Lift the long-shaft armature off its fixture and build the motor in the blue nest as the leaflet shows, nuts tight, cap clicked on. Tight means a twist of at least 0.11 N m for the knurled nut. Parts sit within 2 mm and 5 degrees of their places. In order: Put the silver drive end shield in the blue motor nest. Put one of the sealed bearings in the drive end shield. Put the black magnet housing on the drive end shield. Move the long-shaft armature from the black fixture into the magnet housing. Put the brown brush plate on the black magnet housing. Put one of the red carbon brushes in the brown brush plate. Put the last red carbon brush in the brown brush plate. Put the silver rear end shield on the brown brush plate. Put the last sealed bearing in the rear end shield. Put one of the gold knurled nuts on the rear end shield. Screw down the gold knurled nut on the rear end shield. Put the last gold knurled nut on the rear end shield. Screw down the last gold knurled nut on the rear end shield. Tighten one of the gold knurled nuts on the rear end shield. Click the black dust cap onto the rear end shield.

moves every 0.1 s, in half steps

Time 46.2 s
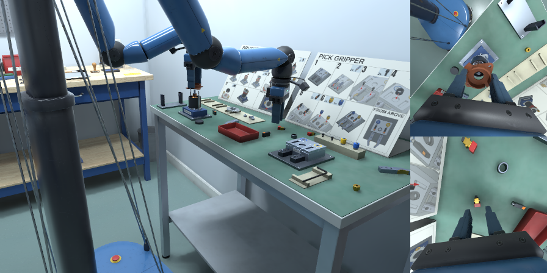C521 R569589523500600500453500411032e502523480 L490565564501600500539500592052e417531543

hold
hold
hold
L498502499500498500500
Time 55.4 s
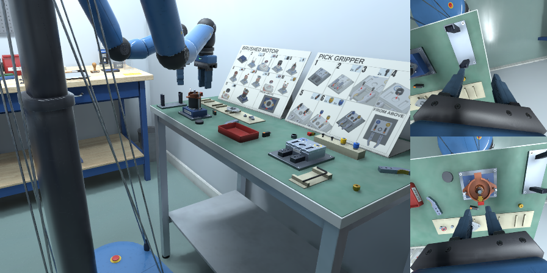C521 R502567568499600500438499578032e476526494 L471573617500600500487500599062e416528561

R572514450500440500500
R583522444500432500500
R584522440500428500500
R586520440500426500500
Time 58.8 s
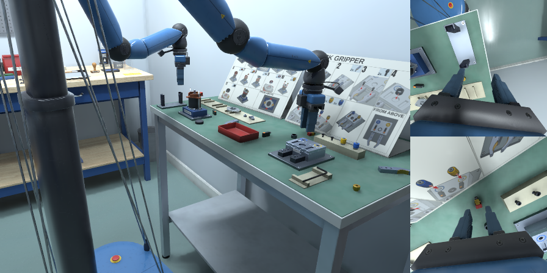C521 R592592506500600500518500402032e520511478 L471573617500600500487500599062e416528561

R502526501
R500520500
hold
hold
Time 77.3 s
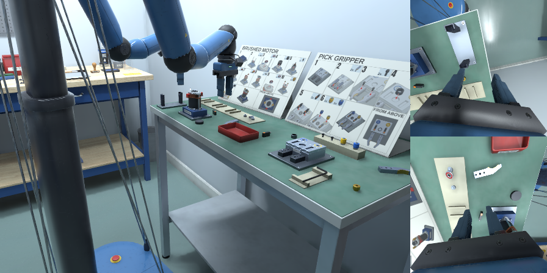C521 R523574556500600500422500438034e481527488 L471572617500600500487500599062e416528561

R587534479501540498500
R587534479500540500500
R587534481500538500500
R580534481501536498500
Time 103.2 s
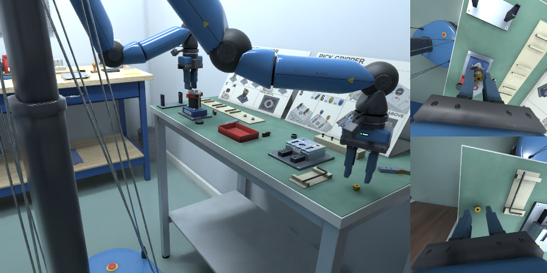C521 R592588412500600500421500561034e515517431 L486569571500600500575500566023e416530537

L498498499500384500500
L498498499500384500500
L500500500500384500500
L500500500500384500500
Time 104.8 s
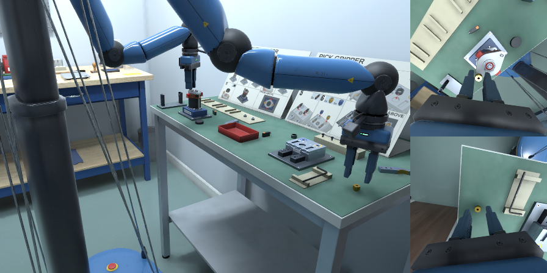C521 R592588412500600500421500561034e515517431 L486569571500600500472500404023e417530537

L500498500500392500487
L500498500500434500500
L500500500500478500500
hold
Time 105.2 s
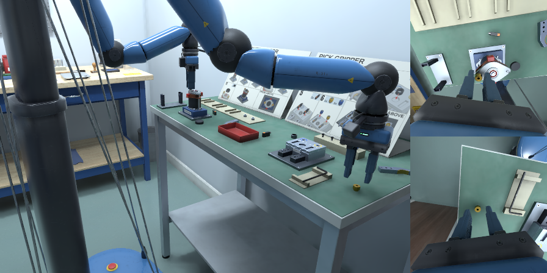C521 R592588412500600500421500561034e515517431 L486568571500600500524500403023e417530537

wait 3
L498500499500500500495
hold
hold
L498500499500550500500
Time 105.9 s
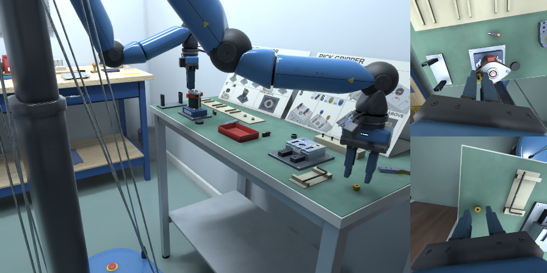C521 R592588412500600500421500561034e515517431 L486569571500600500524500403014e417530537

L498500499500600500500
L500500500500614500500
L500500500500616500500
L500500500500616500500
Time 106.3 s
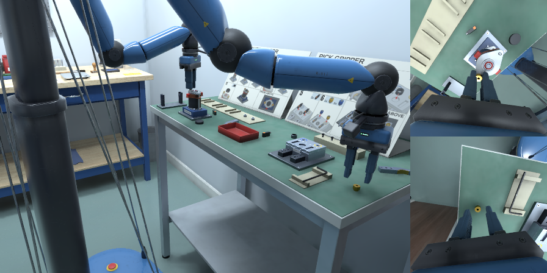C521 R592588412500600500421500561034e515517431 L486569571500600500445500417014e417530537

L500500500500616500500
L500500500500616500500
L500500500500618500500
L500500500500618500500
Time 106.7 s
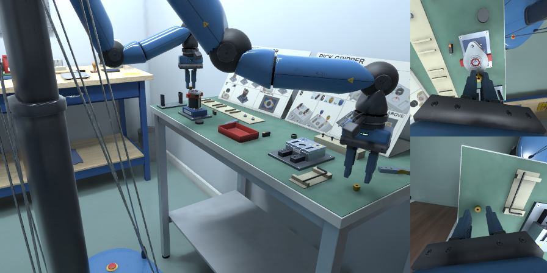C521 R592588412500600500421500561034e515517431 L486569571500600500400500491014e417530537

L500500500500616500500
L500500500500616500500
L500500500500616500500
L500500500500616500500
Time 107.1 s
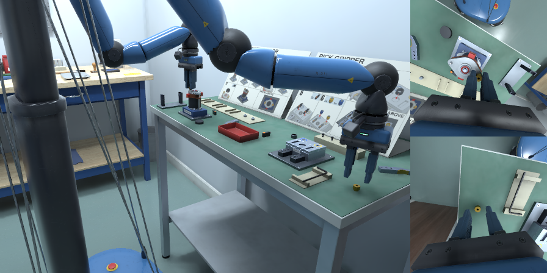C521 R592588412500600500421500561034e515517431 L486569571500600500431500573014e416530537

L500500500500616500500
L500500500500616500500
L500500500500616500500
L500500500500616500500
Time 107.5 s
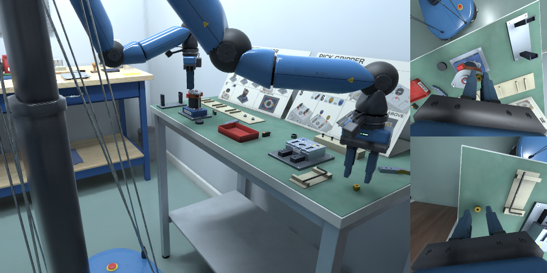C521 R592588412500600500421500561034e515517431 L486569571500600500514500599014e416530537

L500500500500616500500
L500500500500618500500
L500500500500618500500
L500500500500616500500
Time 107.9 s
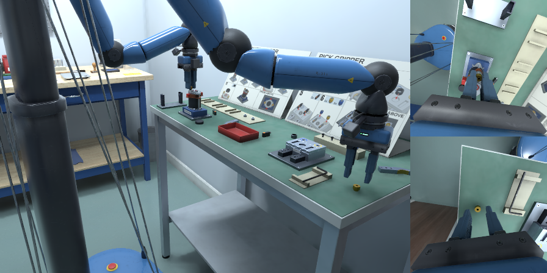C521 R592588412500600500421500561034e515517431 L486569571500600500586500550014e416530537

L500500500500616500500
L500500500500616500500
L500500500500616500500
L500500500500616500500
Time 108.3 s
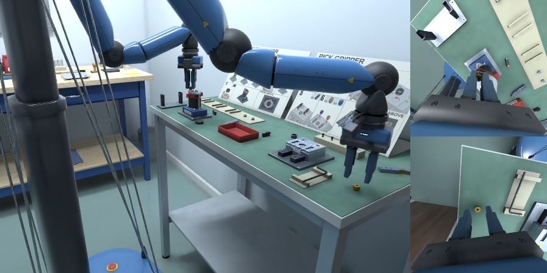C521 R592588412500600500421500561034e515517431 L486569571500600500593500464014e417530537

L500500500500608500514
L498500499500568500509
hold
hold
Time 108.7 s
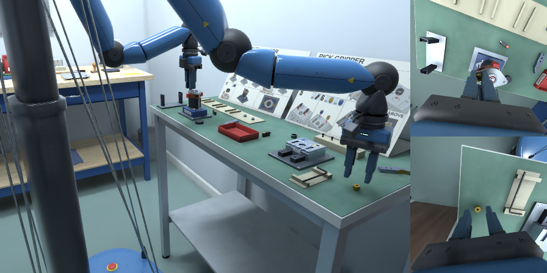C521 R592588412500600500421500561034e515517431 L486569571500600500563500422014e416530537

hold
L500500500
hold
hold
L500498500500450500500
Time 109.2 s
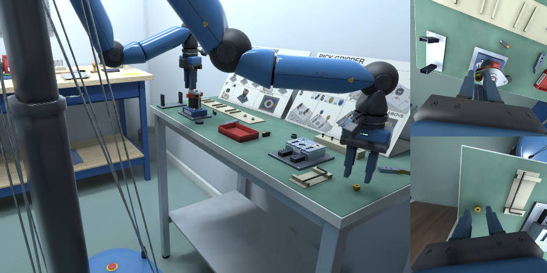C521 R592588412500600500421500561034e515517431 L486569571500600500563500423023e416530537

L500498500500400500500
L500500500500386500500
L500500500500384500500
L500500500500384500500
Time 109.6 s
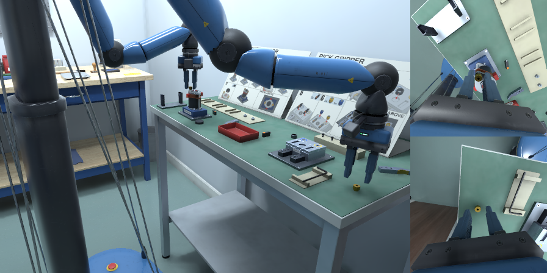C521 R592588412500600500421500561034e515517431 L486569571500600500600500494023e416530537

L500498500500384500500
L498498499500384500500
L498500499500384500500
L500500500500384500500
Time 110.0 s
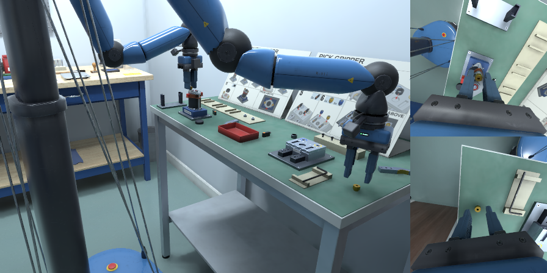C521 R592588412500600500421500561034e515517431 L486569571500600500567500574023e416531537

L500500500500384500500
L500500500500384500500
L500500500500384500500
L500498500500384500500
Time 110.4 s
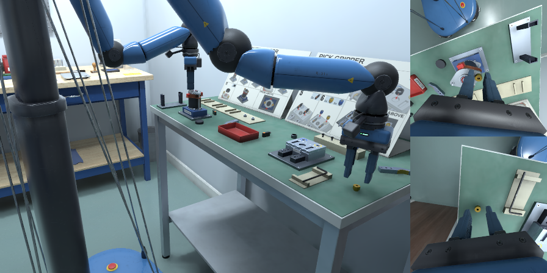C521 R592588412500600500421500561034e515517431 L486569571500600500495500600023e416531537

L498498499500382500500
L498498499498382499500
L500500500498384499500
L500500500500384500500
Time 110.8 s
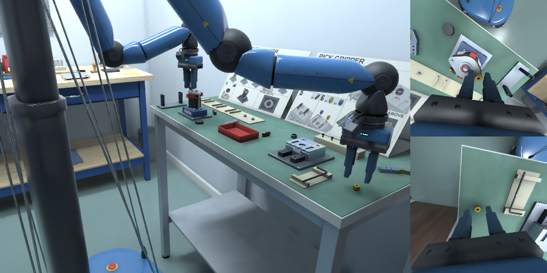C521 R592588412500600500421500561034e515517431 L486569571500600500413500549023e416530537

L500500500500384500500
L500498500500384500500
L500498500500384500500
L500500500500384500500
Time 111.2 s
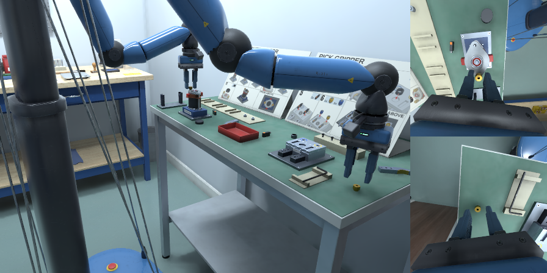C521 R592588412500600500421500561034e515517431 L486569571500600500407500462023e417530537

L500500500500384500500
L500498500501384498500
L498498499501384498500
L498500499500384500500
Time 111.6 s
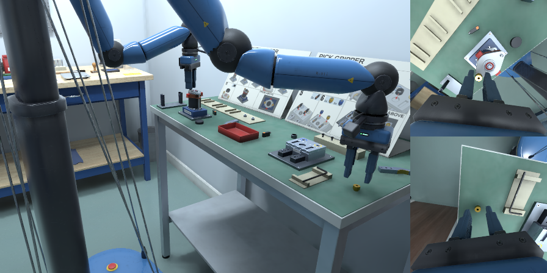C521 R592588412500600500421500561034e515517431 L486568571500600500461500408023e416531537

L500500500500392500487
L500500500500432500500
hold
hold
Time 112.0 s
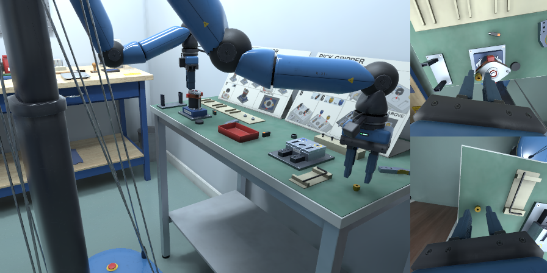C521 R592588412500600500421500561034e515517431 L486569571500600500523500403018e416531537

L500500500500500500500
hold
hold
L500500500500500500494
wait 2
L500500500500550500500
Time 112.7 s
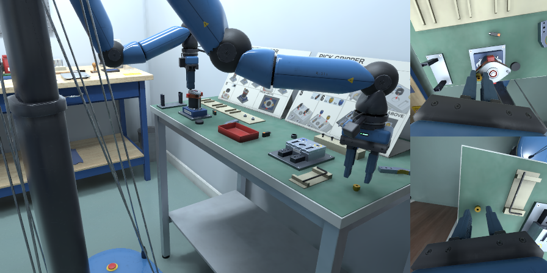C521 R592588412500600500421500561034e515517431 L486569571500600500524500403015e416530537

L500500500500600500500
L500500500500616500500
L500500500500616500500
L500500500500616500500
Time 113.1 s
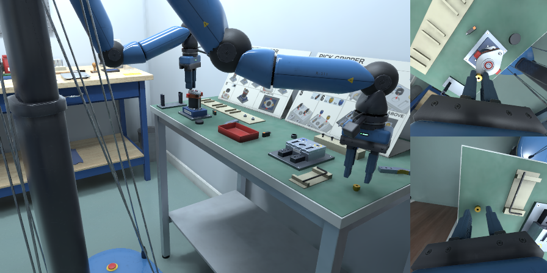C521 R592588412500600500421500561034e515517431 L486569571500600500444500417015e416530537

L500500500500616500500
L500500500500616500500
L500500500500616500500
L500500500500616500500
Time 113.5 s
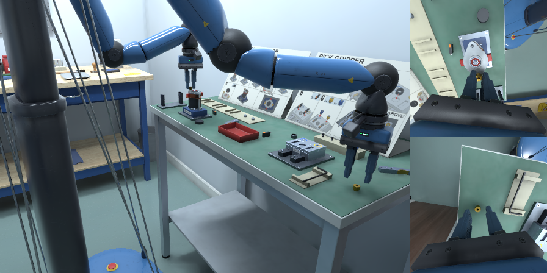C521 R592588412500600500421500561034e515517431 L486569571500600500400500491015e416530537

L500500500500616500500
L500500500500618500500
L500500500500618500500
L500500500500616500500
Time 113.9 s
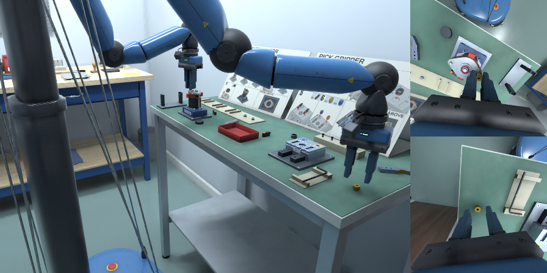C521 R592588412500600500421500561034e515517431 L486569571500600500431500573015e417530537

L500500500500616500500
L500500500501616498500
L500500500501616498500
L500500500500616500500
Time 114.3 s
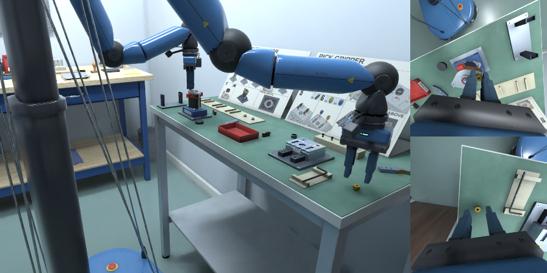C521 R592588412500600500421500561034e515517431 L486569571500600500514500599015e416531537

L500500500502616501500
L500500500502616501500
L500500500500618500500
L500500500500618500500
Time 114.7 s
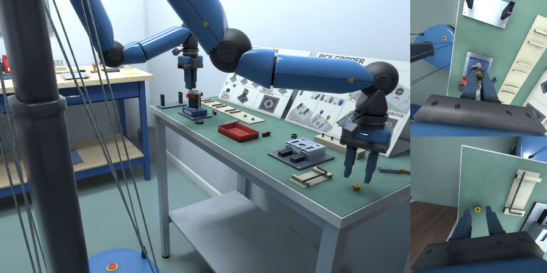C521 R592588412500600500421500561034e515517431 L486569571500600500586500551015e416530537

L500500500500616500500
L500500500500616500500
L500500500500616500500
L500500500500616500500
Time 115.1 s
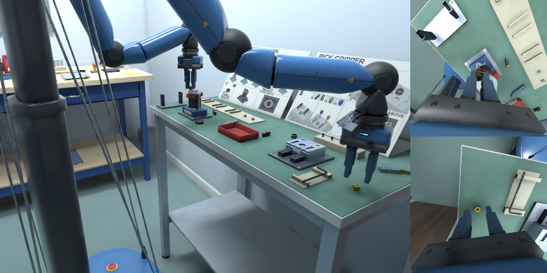C521 R592588412500600500421500561034e515517431 L486569571500600500593500464015e416530537

L500500500500608500514
L500500500500566500508
L500500500500522500500
L500500500500504500500
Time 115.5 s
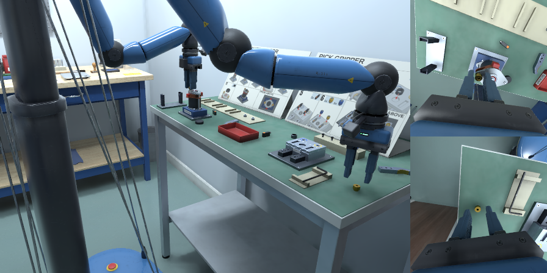C521 R592588412500600500421500561034e515517431 L486569571500600500563500422023e416530537

hold
hold
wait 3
L500500500500450500500
L500500500500400500500
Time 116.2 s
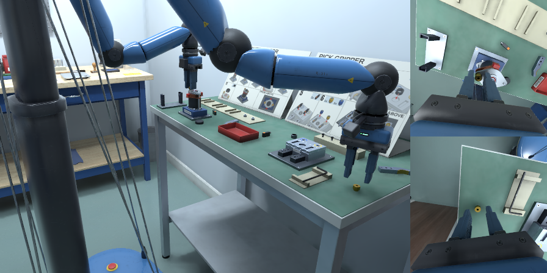C521 R592588412500600500421500561034e515517431 L486569571500600500574500433023e416530537

L498498499500384500500
L498498499500384500500
L500500500500384500500
L500500500500384500500
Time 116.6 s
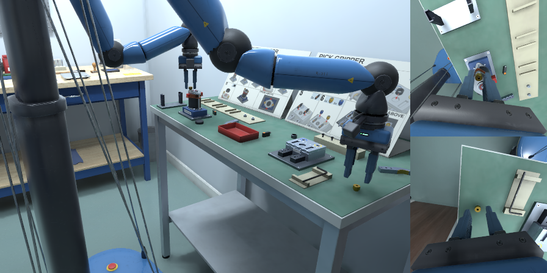C521 R592588412500600500421500561034e515517431 L486569571500600500599500516023e416530537

L500500500500384500500
L500500500500384500500
L500500500500382500500
L498498499500382500500
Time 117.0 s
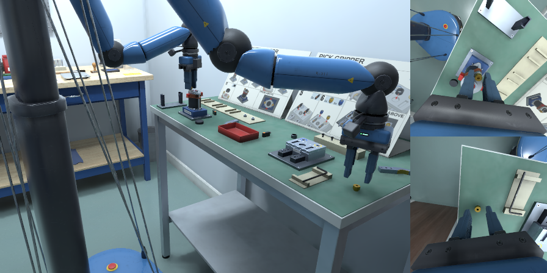C521 R592588412500600500421500561034e515517431 L486569571500600500549500587023e416530537

L498498499500384500500
L500500500500384500500
L500500500500384500500
L500498500500384500500
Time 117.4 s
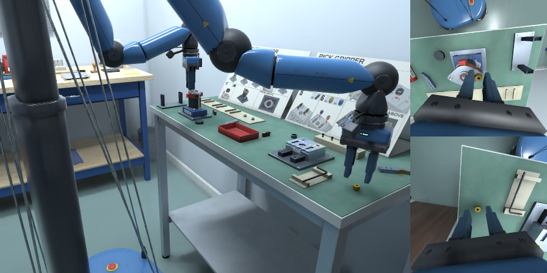C521 R592588412500600500421500561034e515517431 L486569571500600500462500593023e416530537

L500498500498384499500
L500500500501384498500
L500500500500384500500
L498498499500382500500
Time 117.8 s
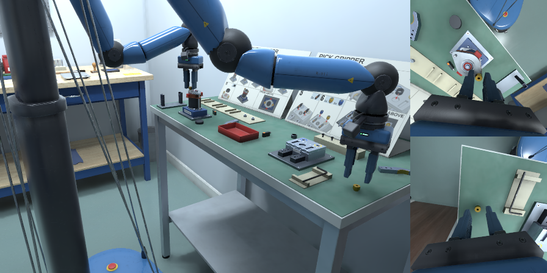C521 R592588412500600500421500561034e515517431 L486569571500600500404500529023e417530537

L499498502500382500500
L500500500500384500500
L500500500501384498500
L500500500501384498500
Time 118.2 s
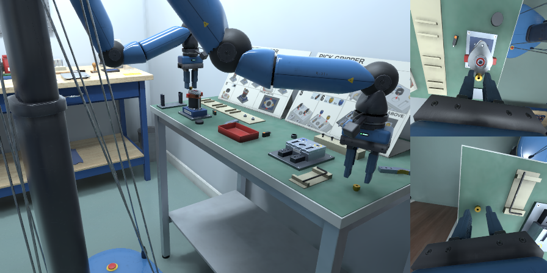C521 R592588412500600500421500561034e515517431 L486569571500600500418500442023e416530537

L498498499500384500500
L498498499500384500500
L500500500500384500500
L500500500500392500487
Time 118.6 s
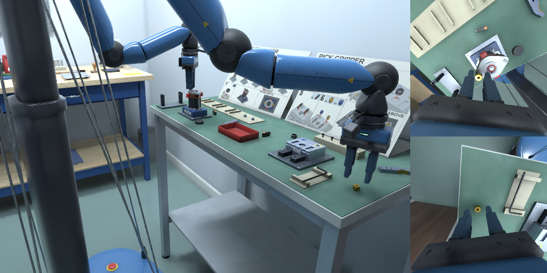C521 R592588412500600500421500561034e515517431 L486569571500600500494500400023e417530537

L500498500500434500500
L500498500501478498500
L500500500
L498500499500500500500
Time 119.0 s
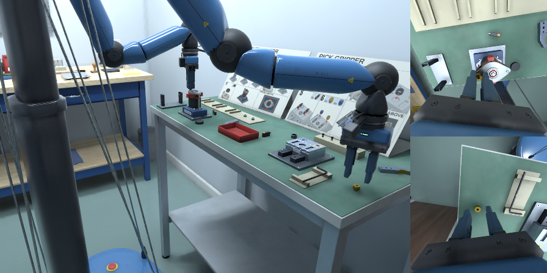C521 R592588412500600500421500561034e515517431 L486568571500600500523500403015e416531537

hold
hold
L500500500500500500494
L500500500500500500504
hold
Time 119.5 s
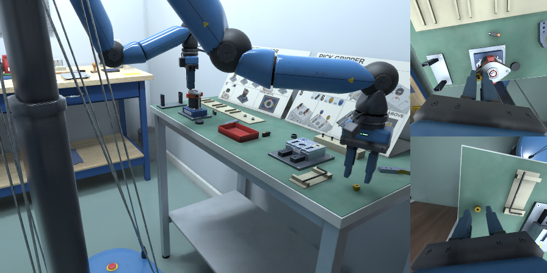C521 R592588412500600500421500561034e515517431 L486568571500600500524500403015e416530537

hold
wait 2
L498500499500550500500
L498500499500600500500
L500500500500614500500
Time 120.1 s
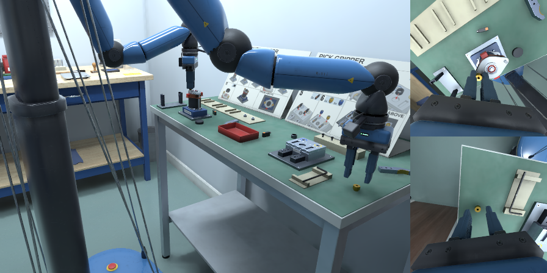C521 R592588412500600500421500561034e515517431 L486568571500600500475500403015e416531537

L500500500500616500500
L500500500500618500500
L500502500500616500500
L500502500500616500500
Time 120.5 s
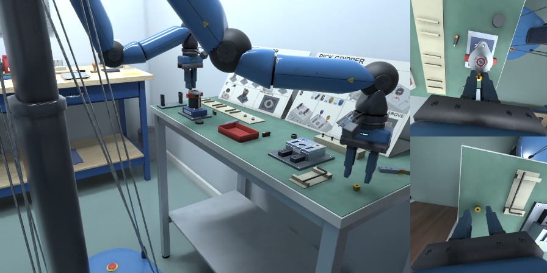C521 R592588412500600500421500561034e515517431 L486568571500600500414500449015e416530537

L500502500500616500500
L500502500500616500500
L500502500502616501500
L500502500502616501500
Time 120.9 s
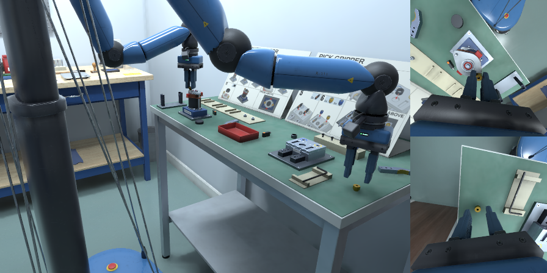C521 R592588412500600500421500561034e515517431 L486568571500600500411500546015e416530537

L500502500500616500500
L500502500500616500500
L500502500500618500500
L500502500500618500500
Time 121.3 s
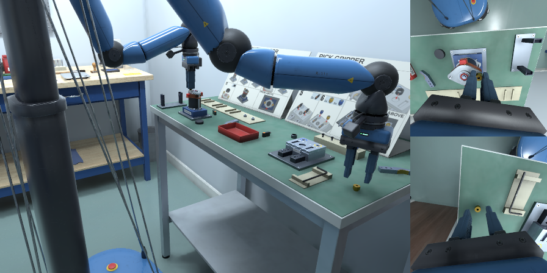C521 R592588412500600500421500561034e515517431 L486568571500600500481500598014e416531537

L500502500500616500500
L500502500500616500500
L500502500502616501500
L500502500502616501500
